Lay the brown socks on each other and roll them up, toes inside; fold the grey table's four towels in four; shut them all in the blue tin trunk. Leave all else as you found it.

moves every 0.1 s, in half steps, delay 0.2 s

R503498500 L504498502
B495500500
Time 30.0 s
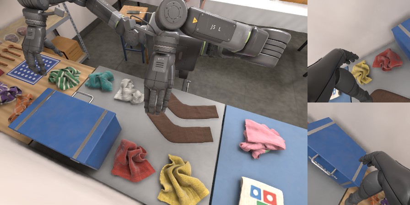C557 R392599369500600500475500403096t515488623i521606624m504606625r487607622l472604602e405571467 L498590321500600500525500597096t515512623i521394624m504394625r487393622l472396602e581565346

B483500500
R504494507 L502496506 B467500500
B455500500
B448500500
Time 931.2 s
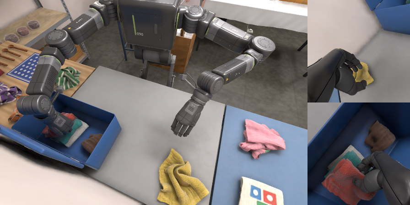C557 R389657325444580522575560471008t516537624i521561626m504560625r487556622l472557609e395595395 L524639316487598484562521576030t515476624i521431625m504430625r488430622l472429610e610598386

R511518498495500491500
R507514499496500493500
R506508500498500494500
R504504502499500496500
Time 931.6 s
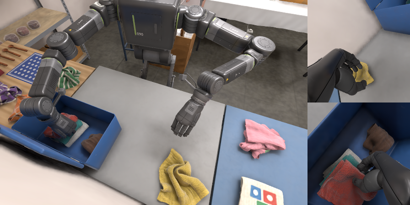C557 R391660324449584520578554470008t516538624i521562626m504560625r487556622l472557609e395598395 L524639316487598484562521576030t515476624i521431625m504430625r488430622l472429610e610598386

R501502502
hold
hold
hold
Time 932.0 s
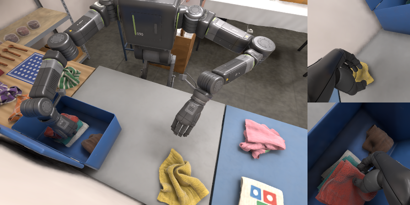C557 R392661324451585519579553469008t516538624i521562626m504560625r487556622l472557609e396599395 L524639316487598484562521576030t515476624i521431625m504430625r488430622l472429610e610598386

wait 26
R500498503497500497500
R501498502496500493500t501517493i500488496m500495498r500501500l500502500
R500498503495500488500t500504498i500495498m500499499r500505500l500506500
R501498502494500484500t499496500i500499499m500501500r500505499l500506500
R501498502493500482500t499490500i499505499m500506500r501509499l501508500
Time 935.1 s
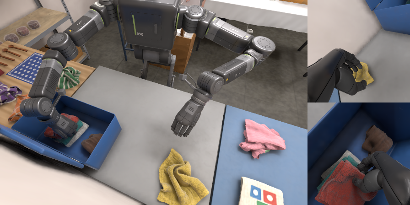C557 R392661324453587518581550469009t516537624i521562626m504561625r487557622l472558609e394599396 L524639316487598484562521575030t515476624i521431625m504430625r488430622l472429610e610598386

R501496502493500482500t499484500i499512499m500513500r500512500l500509500
R501496502493500482500t499485500m500511500r500510500l501509500
R503498500493500482500t500489500i500506500r500506500l500508500e491502511
R504498502493500482500t500499500i501501501
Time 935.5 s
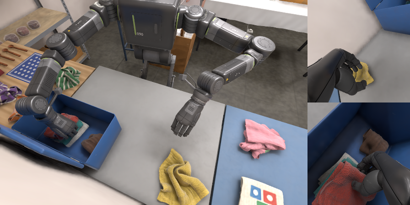C557 R393661323464592514586539467031t515523624i520570625m504570625r487569622l472569610e391600398 L524639316487598484562521575030t515476624i521431625m504430625r488430622l472429610e610598386

R501496502493500482500t500503500i501499501m501500500
R503498500493500482500t500504500m500499500
R503498500493500482500t500499500i500503500m500503500r500504500l500504500
R504496502493500482500t500493500i500508500m500508500r500509500l500508500
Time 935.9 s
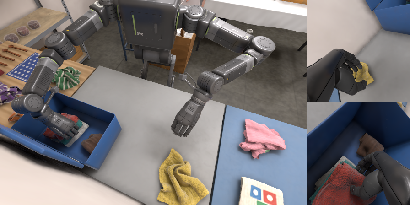C557 R394661323476596510590526465039t515519624i521573626m504573625r488573621l473575610e389601400 L524639316487598484562521576030t515476624i521431625m504430625r488430622l472429610e610598386

R503496500494500484500t500492500m500507500
R503496500494500484500t500493500r500504500
R503496500493500485500
R504494502494500487500t501498500
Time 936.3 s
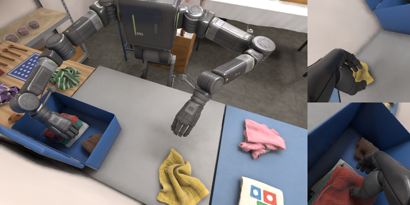C557 R395661322487599505592514464053t515512624i521580626m504580625r488581621l472582610e388603401 L524639316487598484562521576030t515476624i521431625m504430625r488430622l472429610e610598386

R504492502495500488500t501500500
R501486502497500490500t500501500
R500480503498500491500t500502500
R500472503498500494500t500503500
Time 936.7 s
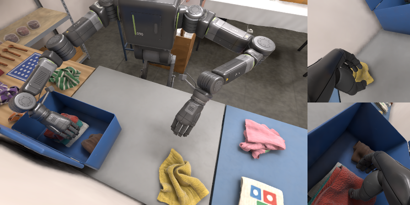C557 R396660322495600502593505464056t515509624i521580626m504580625r488581621l473583610e388604402 L524639316487598484562521575030t515476624i521431625m504430625r488430622l472429610e610598386

R500470503498500494500t500503500
R498470504
R498470504499500496500
R497468503
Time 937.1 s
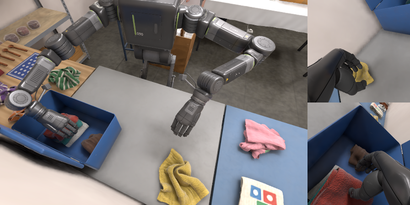C557 R396655322501600500593499464054t515512624i521580626m504580625r488581621l473583610e386603403 L524639316487598484562521575030t515476624i521431625m504430625r488430622l472429610e610598386

R497470503497500497500
R500476503
R500484503500500497500
hold
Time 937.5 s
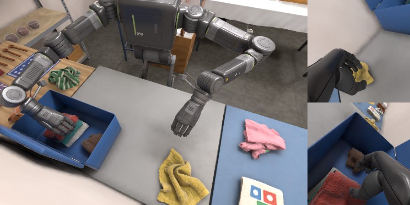C557 R396650322503600499593497464053t515512624i521580626m504580625r488581621l473583610e385601403 L524639316487598484562521576030t515476624i521431625m504430625r488430622l472429610e610598386

R500496503
hold
hold
hold
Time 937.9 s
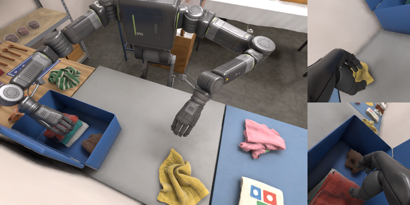C557 R396648322504600499593496464053t515512624i521580626m504580625r488581621l473583610e385601403 L524639316487598484562521576030t515476624i521431625m504430625r488430622l472429610e610598386

R497492503498502501500 L502498499502496499500t500506500i500494500m500494500r500494500l500493500
R494484505500506503500 L506500492502492499500t500507500i500493500m500493500r500493500
R489472509500508503500e481482514 L510502481504486499500
R486464512503512503500 L515506474507480496500
R485454513504514505500 L518508469509476495500
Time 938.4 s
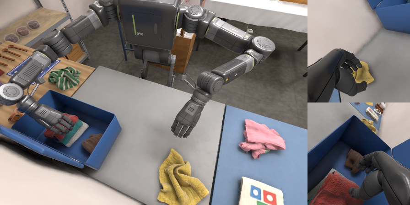C557 R396647322503600499593497462053t515512624i521580626m504580625r488581621l473583610e384600404 L524640315488598485560520577039t515480624i521426625m504425625r488425622l472423610e610598386

R483452514504516505500 L521510466509472495500
R482448516502516506500 L521508463509472495500
R482448516502516506500 L523508462510472494500
R482448516502516506500 L521508460510472494500
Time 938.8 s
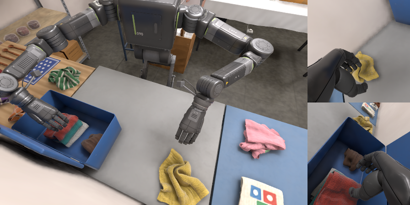C557 R392639325500600501589501454053t515512624i521580626m504580625r488581621l473583610e379596408 L528642309492599489548514587044t515482624i521424625m504423625r488423622l472422610e607598382

R482448516504516505500 L520510462509470495500
R483452514504514505500 L518508466509472495500
R485458513504512505500 L519506470507476496500
R491468511501510504500 L513504478506484498500
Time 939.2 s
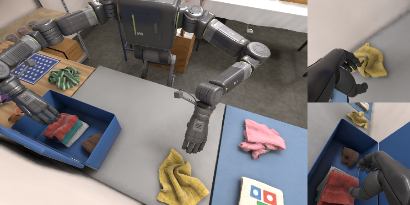C557 R388628328496600504582506443053t515512624i521580626m504580625r488581621l473583610e375590413 L533644300498600496527504596044t515482624i521424625m504423625r488423622l472422610e601599376

R494478508501506504500 L510502487503490497500
L503500495502494499500
hold
L501498502
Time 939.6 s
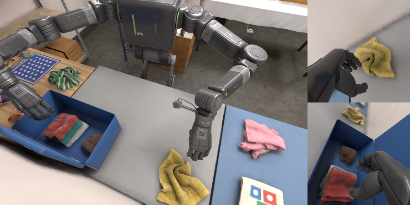C557 R386622329493600505578509439053t515512624i521580626m504580625r488581621l473583610e374588414 L536646296500600500517500599044t515482624i521424625m504423625r488423622l472422610e598599374

hold
R500498503
L500500503499498498500
L497502503499494498500
L493506504497486500500
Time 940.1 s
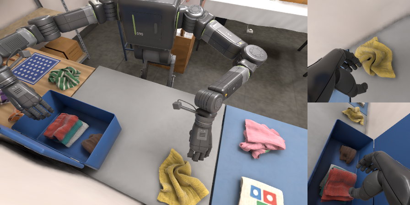C557 R386622329493600505578509439053t515512624i521580626m504580625r488581621l473583610e374588414 L536646295500600500515500599044t515482624i521424625m504423625r488423622l472422610e598599374

L490508503496478498500
L487512503495472497500
L485514505493470495500
L485516505492468497500e473508481
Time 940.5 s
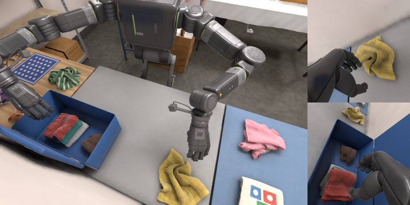C557 R386622329493600505578509439053t515512624i521580626m504580625r488581621l473583610e374588414 L534647296501600498504502600044t515482624i521424625m504423625r488423622l472422610e597600373

Re500494500 L485516505493468498500
L485514505493468498500
L485514505495468497500
L485516505493466495500
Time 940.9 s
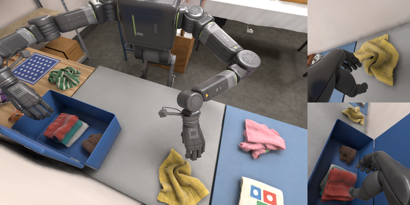C557 R386622329493600506578509439053t515512624i521580626m504580625r488581621l473583610e374587414 L532651296504600494482507598044t515482624i521424625m504423625r488423622l472422610e592602370

L487514503493468495500
L487516503495468497500
L485516505495468497500
L487516506495468497500
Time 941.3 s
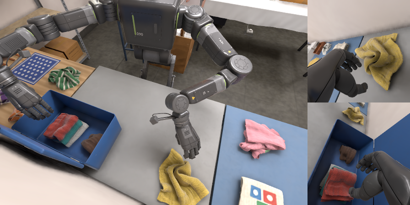C557 R386622329493600505578509439053t515512624i521580626m504580625r488581621l473583610e373587414 L528655296509599491458512590044t515482624i521424625m504423625r488423622l472422610e582606365

L485514505492468497500
L487516503492468497500
L487516503495468497500e447512485
L487516503495468497500e447510488
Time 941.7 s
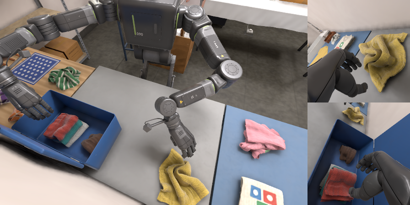C557 R386622329493600505578509439053t515512624i521580626m504580625r488581621l473583610e373587414 L526658297513599489441517579044t515482624i521424625m504423625r488423622l472422610e575609362

L487514503495468497500e446512489
L485516505495468497500e444516493
L487516503493468498500e442516494
L489516502493472498500
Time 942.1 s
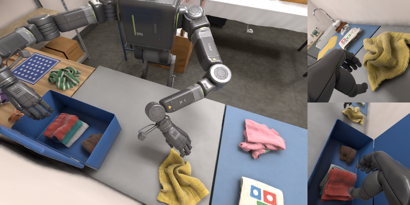C557 R386622329493600505578509439053t515512624i521580626m504580625r488581621l473583610e373587414 L523662297518598489425521563044t515482624i521424625m504423625r488423622l472422610e565612360

L491520502495478497500
L494522502497486497500
L497522500
L500522497
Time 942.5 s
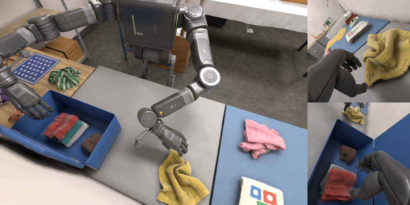C557 R386622329493600505578509439053t515512624i521580626m504580625r488581621l473583610e373587414 L521666297522597488415525547044t515482624i521424625m504423625r488423622l472422610e555615359

L502522499
L502524499
L502522499
L502518499
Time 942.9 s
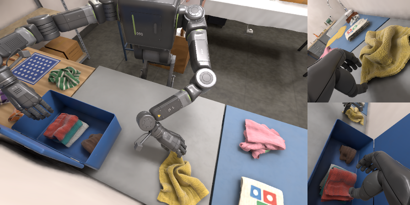C557 R386622329493600505578509439053t515512624i521580626m504580625r488581621l473583610e373587414 L520671297522597489415525546044t515482624i521424625m504423625r488423622l472422610e552617360

L502512499
L501506502
L501502502
hold
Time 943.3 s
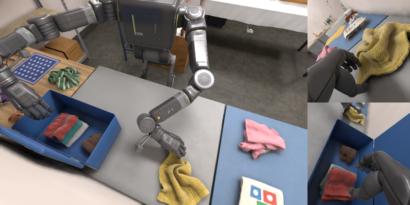C557 R386622329493600505578509439053t515512624i521580626m504580625r488581621l473583610e373587414 L521674296522597488415525546044t515482624i521424625m504423625r488423622l472422610e551619360

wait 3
L503500500
Lt500501500
hold
hold
L504500502499498498500t501499500r500502500l500501500
L506500500497498497500t501493500i500503500m500501500r500504500l500503500
L507500499497500497500t501487498i500507499m500503499
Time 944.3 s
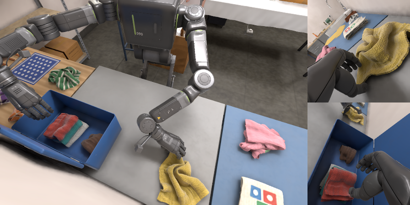C557 R386622329493600505578509439053t515512624i521580626m504580625r488581621l473583610e373587414 L520675296522597488415525546044t515482624i521424625m504423625r488423622l472422610e550619360

L507500499496500495500t501487498i500507499m500504499r500504500l500504500
L506498500496500495500t501485496i499509498m500506499r500504500l500505500
L503498500498500494500t501490498i499506499m500505500r500504500l500505500
L504498499498500494500t499508502i500499501m500502501r500502500l500502500
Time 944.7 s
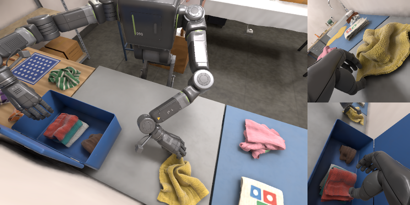C557 R386622329493600505579509439053t515512624i521580626m504580625r488581621l473583610e373587414 L522675295525596486415528545022t516467622i521432624m504428624r488429622l472427610e550620361

L504498499496500493500t499509504i501499502m500503501r500503500l500502500
L506498500496500493500t499509503i501497502m500500501l500502500
L506500500496500493500t500497500i500501500r500503500l500504500
L506500500496500493500t501488497i499506498m500503499r500504500l500504500
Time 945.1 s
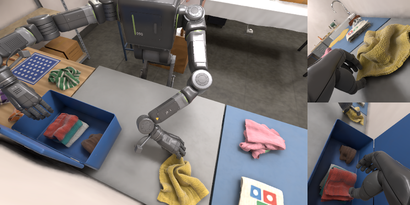C557 R386622329493600505578509439053t515512624i521580626m504580625r488581621l473583610e373587414 L522675295530594484417533545025t515472624i521432625m504431625r488433622l472430610e548620361

L506502500495500491500t501487497
L503500500494500490500t501485495i500508498m500505498
L503498500492500488500t500492497i500505499m500503499r500502500l501502500
L503498500492500488500t499509503i501498502m500502501r500502500
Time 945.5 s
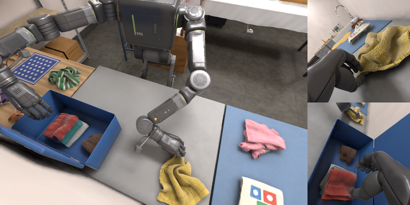C557 R386622329493600505578509439053t515512624i521580626m504580625r488581621l473583610e373587414 L523675295536592482419540543007t516459621i520439623m504435624r488437622l472434610e547621361

L503500500492500488500t499509504i500499502r500503500l500504500
L501500502491500487500i500501501m500502501
L501500502491500484500t500500501i500504500m500504500r500505500l500505500
L503500503494500487500t500498501i500504500m500504500r500505500l500506500
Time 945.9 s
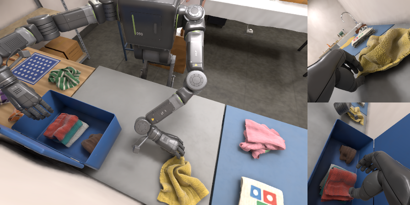C557 R386622329493600505578509439053t515512624i521580626m504580625r488581621l473583610e373587414 L523675294542588477423548542012t515465623i521438625m504436625r488439622l472437610e544621361

L501500502496500493500t500497500i500504500m500504500r500505500l500506500
L504500502497500497500t500497500i500504500m500504500r500505500l500506499
L501500502497500497500t500496500i500505500m500504500r500505500l500506499
Li500505500m500504500r500505500l500506500
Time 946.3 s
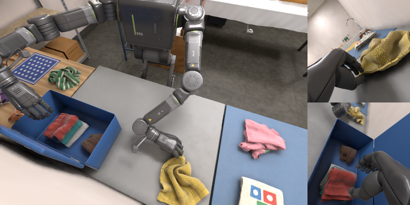C557 R385622329493600505578509439053t515512624i521580626m504580625r488581621l472583610e373587414 L524675294549583474427556539004t515462624i521444625m504442625r488446622l472445609e541623362

Lt500496500i500506499m500504500r500505500
Lt500494500i500507499m500505500r500504500
Lt500498500i500504499m500505500
Lt500499499i499503499m500505500
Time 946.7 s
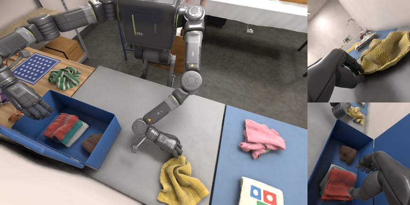C557 R386622329493600505579509439053t515512624i521580626m504580625r488581621l473583610e373587414 L523675294550582473427557539000t515461625i521445626m504446625r487451622l472451610e540623362

Lm500506500
Lt501488496i499509497m500502498
Lt502480493i499513495m500503496
Lt503474490i499516494m501505496
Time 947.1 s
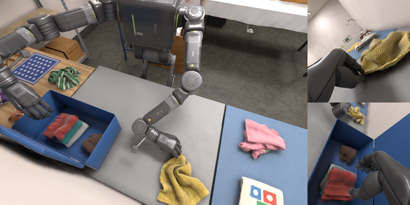C557 R386622329493600505578509439053t515512624i521580626m504580625r488581621l473583610e373587414 L523675294550582473427557539000t515462625i521446626m504450627r488453622l472451609e540623362

hold
hold
Li496514494
hold
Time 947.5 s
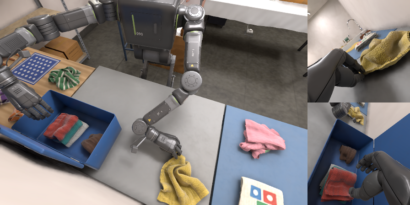C557 R386622329493600505578509439053t515512624i521580626m504580625r488581621l473583610e373587414 L523676294550582473427557539000t515458624i524448626m505448626r488453622l472451609e540623362

hold
L504498502
Lt503478491
hold
hold
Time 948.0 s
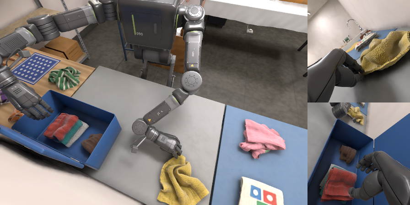C557 R386622329493600505578509439053t515512624i521580626m504580625r488581621l473583610e373587414 L524675294550582473427557539000t514457624i522447626m505448626r488453622l472451609e540623362

L501496502496500495500t503481492i498513495m500505497r500499500l500499500
L501496502494500490500t502493496i499505497m500499498r500493500l499494500e484498500
L501496502494500490500t501506499i500495499m500493499r500488500l500490500
L504494499495500491500t501503500i500500499m500499500r500495500l500495500
L507492499501500502500t501509501i499495499m500495501r500494500l501494500
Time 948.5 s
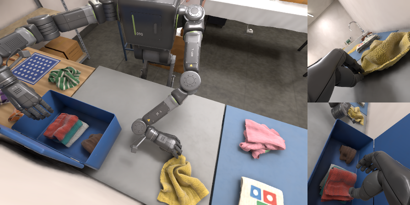C557 R386622329493600505578509439053t515512624i521580626m504580625r488581621l473583610e373587414 L524675294554579471431562537000t514458623i521445626m504445624r487446622l472446609e538623362

L510494499508500512500t501508501i499495499l501495500
L510494497510500518500t501512500i500490499m500491500r500491500l500492500
L510496497509500519500t500503500i500497500m500498500r500497500l500496500
L509496498509500516500t500505500i500495501m500494500r500494500l500493500
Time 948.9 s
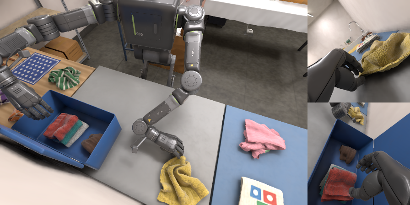C557 R386622329493600505578509439053t515512624i521580626m504580625r488581621l473583610e373587414 L525674294550582474427557539014t515468624i521439625m504439625r487439622l473438609e542622361

L509498498507500515500i500497501
L509496498506500513500t500505500i500495500m500494500r500494500l500493500
L509496498506500510500i500498500m500498500r500497500l500498500
L509496498505500509500t500507500i500496500m500496500r500495500l500496500
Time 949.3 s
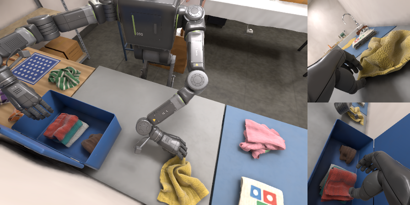C557 R386622329493600505578509439053t515512624i521580626m504580625r488581621l473583610e373587414 L526674293541588478422547542024t515472624i521433625m504433625r487433622l473431609e547620361

L509496498505500509500t500505500
L507498499t500503500i500497500
hold
hold
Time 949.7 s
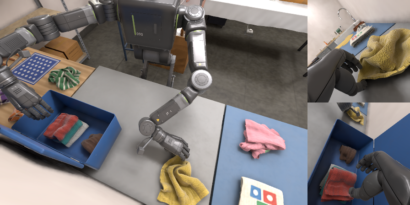C557 R386622329493600505578509439053t515512624i521580626m504580625r488581621l473583610e373587414 L527674293536591481420541543033t515477624i521430625m504429625r487429622l473427609e549620360

hold
Lt500501501
hold
hold
L504502502
Lt500501500
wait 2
L503502500500502500500t500507500i500495500m500494500r500495500l500494500
L503502500501506502500t500510500i500493500m500493500r500493500l500492500
L502500499503512503500t500511500
L499500498503516503500t500511500
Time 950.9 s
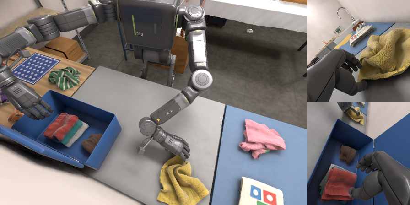C557 R385622329493600505578509439053t515512624i521580626m504580625r488581621l473583610e373587414 L527674292536591481420540544035t515478624i521428625m504428625r487427622l472425610e550620360

L496502498503518503500t500511500
L496502498504518505500
L496502498504520505500t500509501
L497502497504520505500e524490500
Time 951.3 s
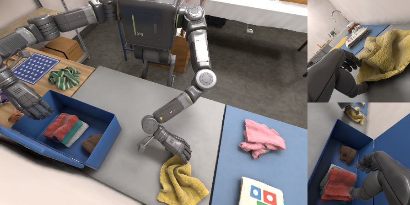C557 R386622329493600505579509439053t515512624i521580626m504580625r488581621l473583610e373587414 L527674292532592479423538551046t515483624i521422625m504422625r487421622l472419609e554619360

L496502495504520505500
L496502495504520505500t500502501i500501500m500501500r500501500l500502500
L496502498504518505500t501495500i500503500r500506500l500506500
L499502498505516506500t501488498i500506499m500503499
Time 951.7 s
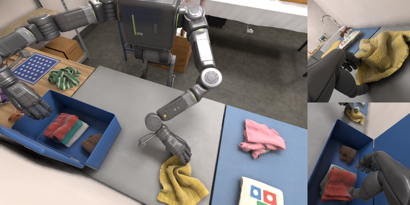C557 R386622329493600505578509439053t515512624i521580626m504580625r488581621l473583610e373587414 L526674291526594478430534562049t514486624i521422625m504422625r487421622l472419609e559617361

L500504497508510509500t502483497i500508499m500505499r500505500l500505500
L503502497510506512500t501490498r500504500l500504500
L502502499513504512500t500498500m500503500r500504500l500504500
L504502499515502514500m500503500r500505500l500504500
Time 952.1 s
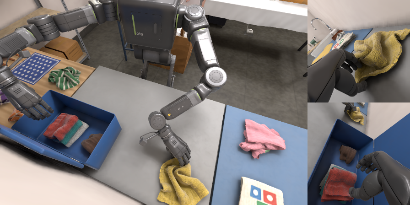C557 R386622329493600505578509439053t515512624i521580626m504580625r488581621l473583610e373587414 L525674290520596479435529571033t515475623i521428625m504425625r487427622l472425609e563616361

L506502498513500512500t499503501l500503500
L506502498513500512500t500503501i500500501r500503500l500503500
L504502499511500509500m500500501
L503502500508500506500t500502501m500500501l500502500
